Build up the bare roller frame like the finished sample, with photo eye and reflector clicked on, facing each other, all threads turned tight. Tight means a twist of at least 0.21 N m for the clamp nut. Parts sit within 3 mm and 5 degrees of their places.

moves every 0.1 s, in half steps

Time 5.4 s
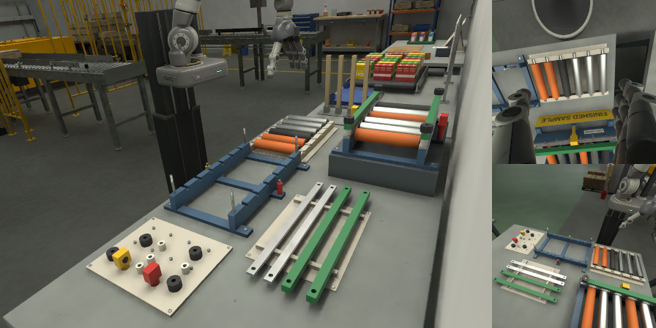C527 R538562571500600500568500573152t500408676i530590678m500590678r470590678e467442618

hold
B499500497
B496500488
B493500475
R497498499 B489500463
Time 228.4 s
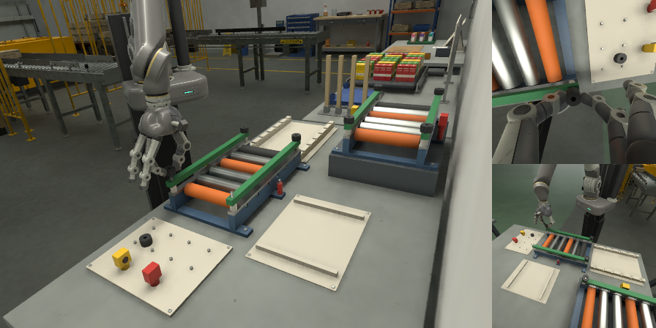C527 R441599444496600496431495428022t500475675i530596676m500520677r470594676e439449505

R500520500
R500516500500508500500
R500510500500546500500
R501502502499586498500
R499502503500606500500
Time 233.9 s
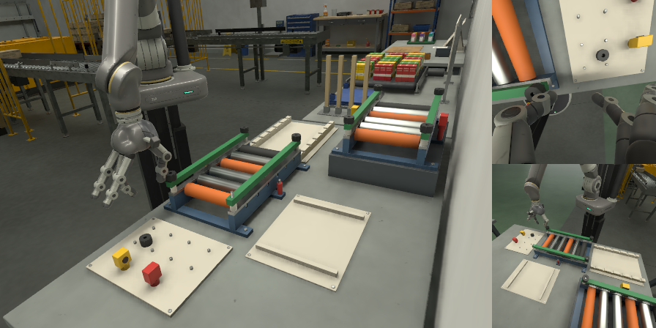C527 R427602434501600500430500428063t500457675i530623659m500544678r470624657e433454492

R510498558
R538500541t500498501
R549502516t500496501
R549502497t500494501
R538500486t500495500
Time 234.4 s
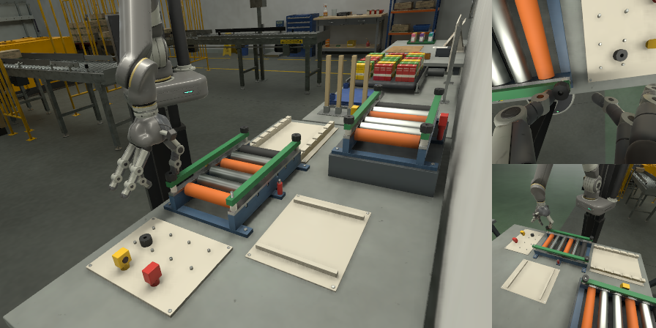C527 R435602442500600500432500427066t500454676i530623659m500544678r470624657e436452497

hold
hold
Rt500501500
R503498495t500502500
R507500477t500503500
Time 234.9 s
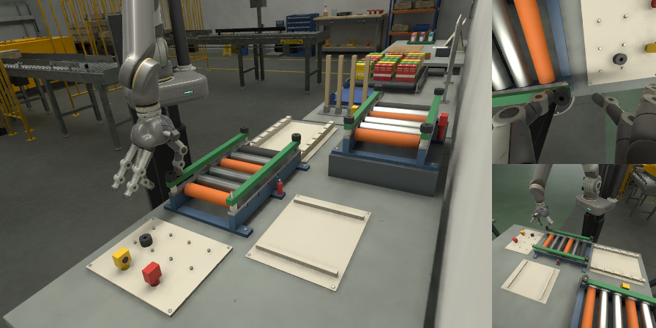C527 R438602440500600500431500427069t500451676i530623659m500544678r470624657e437452497

R510500457t500504500
R493500450e494516473
R471500453t500506500
R449500476t500507500
R439500505t500507499
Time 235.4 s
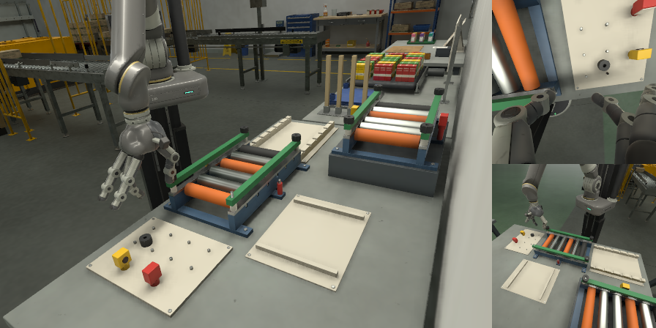C527 R432602429500600500431500428064t500456676i530623659m500544678r470624657e435456491

R451500538
R477500555
R510500553t500497500
R534500542
R550500518t500494501
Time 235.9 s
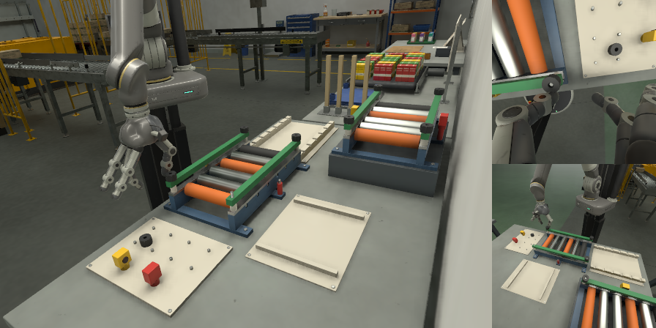C527 R431602442500600500431500427061t500459675i530623659m500544678r470624657e432451497

R555500493t500493501
R547500462t500494501
R526502448
R496500447t500501500
R469500453t500503500
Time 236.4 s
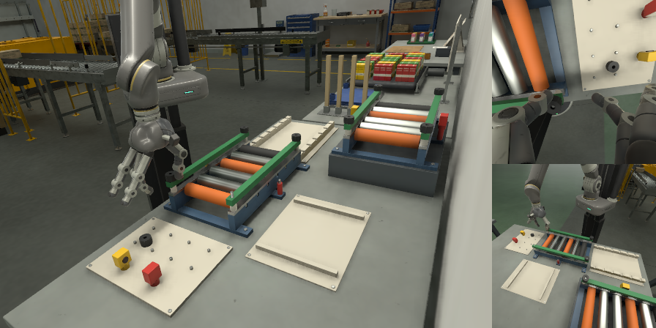C527 R439602433500600500431500427072t500448676i530623659m500544678r470624657e437455494

R450500474t500505500
R437500501t500508500
R445500538t500508500
R466500565t500504500
R510500558
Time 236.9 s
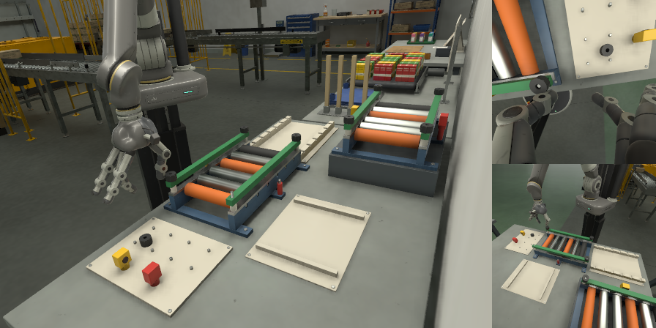C527 R427602438501600500431500428063t500457676i530623659m500544678r470624657e431453494

R537502539t500498500
R548500514t500496500
R554500492t500494500
R549498464t500494500
R531500444t500497500
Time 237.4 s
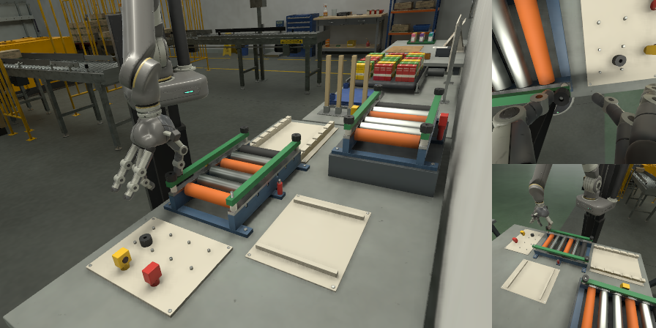C527 R439602438500600500432500427069t500451676i530623659m500544678r470624657e436453497

R495500445
R469500453t500502500
R448500474t500505500
R434500497t500511499
R439500532t500514499
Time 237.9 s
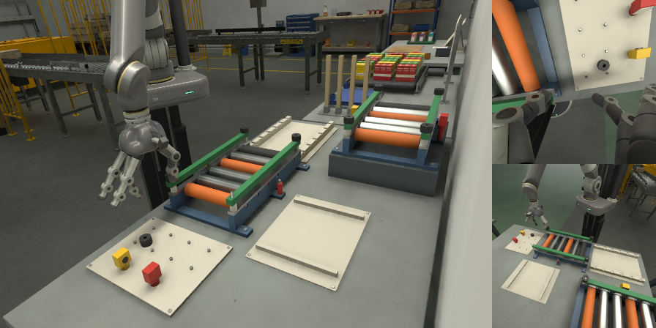C527 R434602429501600499429500429076t500444676i530623659m500544678r470624657e434455492

R449502564t500515499
R494496506499500498500t500511499m500505500 B500500500
R490496503500498500500t500508499
R490492501
Rt500497500
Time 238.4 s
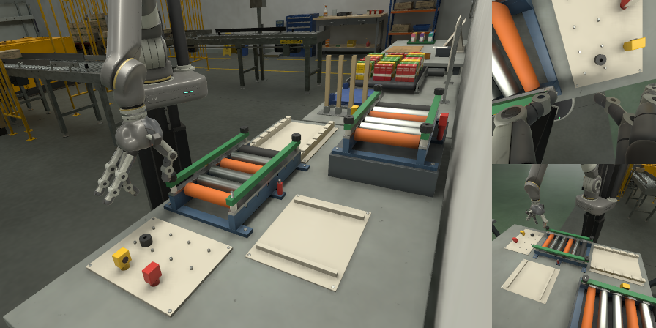C527 R432601431502600496424499435067t500457675i530623659m500548678r470624657e434454494

R507502502t500494501
Rt500491501
Rt500490501
Rt500488501
Rt500487501
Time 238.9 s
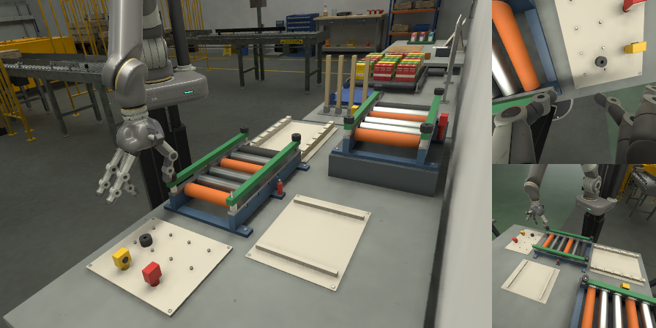C527 R433601430502600496426499433068t500456675i530623659m500548678r470624657e434454494

R503496501t500486501
R501484496t500485501
R506476498502498499500t500485500
R517478520501494502500
R528488542501492504500
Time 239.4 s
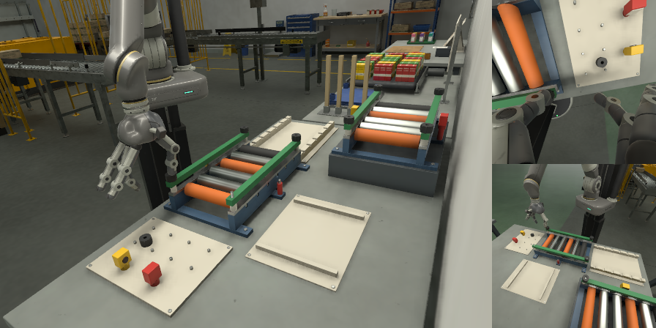C527 R435597432501600497428498431083t500442676i530623659m500548678r470624657e434452497

R531496551500492506500t500501500
R528504550500492506500t500507500
R527512546500492506500t500508500
R522518537501494504500
R512526519
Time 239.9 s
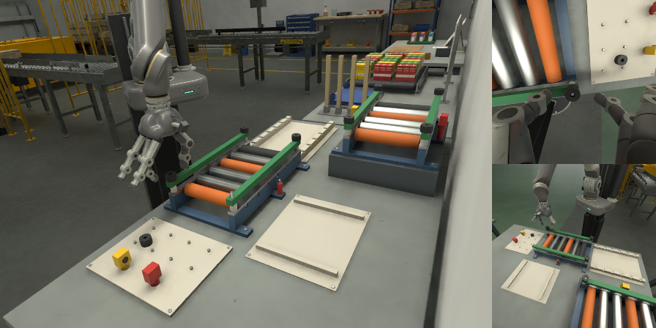C527 R442600444497600496433495426077t500448676i530623659m500548678r470624657e439449504

R504528505t500502500
R499516498
hold
hold
hold
Rt500507500i500502498m500493500
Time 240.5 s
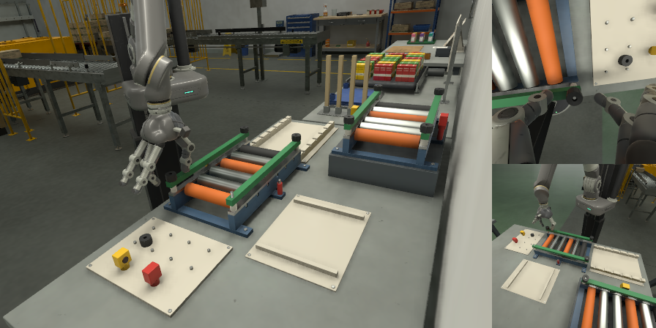C527 R442602444497600497433496426076t500449676i530623659m500548678r470624657e440451501

Rt500512500m500488500
Rt500512500m500488500
Rt500512500m500488500
Rt500512500m500488500
Rt500512500m500488500
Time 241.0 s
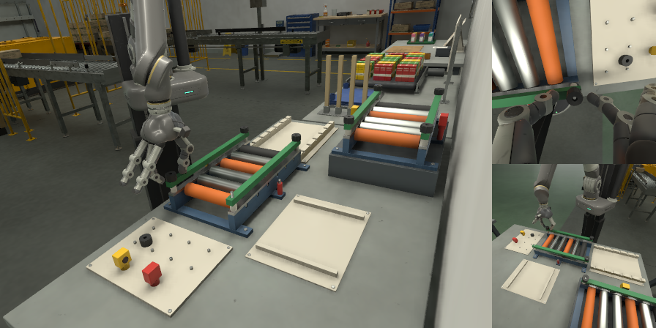C527 R442602444497600497433496426048t500462676i530622659m500533678r470624657e440451501

Rt500512500m500487500
Rt500513500m500494500
Rt500505500m500499500
Rt500506500
Rt500502499i500502498m500494498
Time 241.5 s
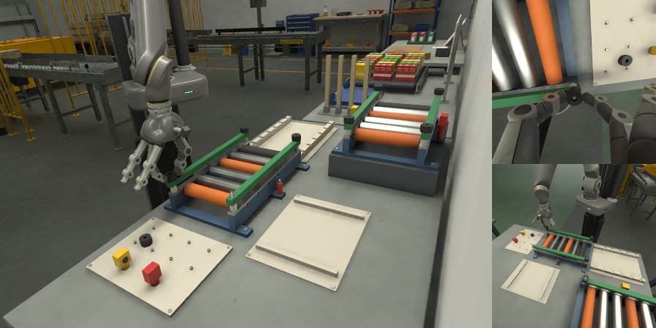C527 R442602444497600497433496426027t500474676i530622659m500525679r470624657e440451501

Rt500510496i500499500m500481493r500495504
Rt500517493i500496503m500469487r500493506
Rt500520492i500493505m500466485r500493506
Rt500520492i500494505r500492506
Ri500496503r500492506
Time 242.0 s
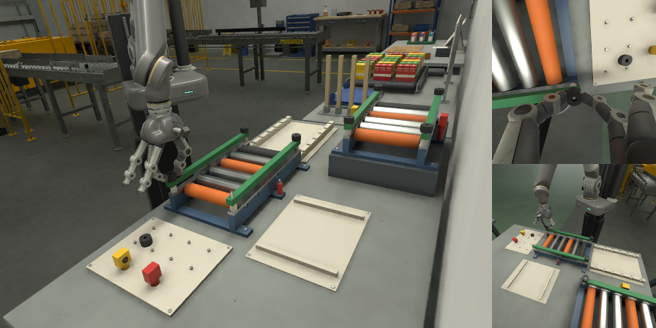C527 R442602444497600497433496426022t500476675i530611669m500522678r470615664e440451501

Ri500498501m500469486r500492506
Rt500519493i500498501r500492505
R501500502500510500500i500498501r500492505
R501500502500542500500i500495503m500470487r500492505
R500500500501568502500t500518493i500494503r500492505
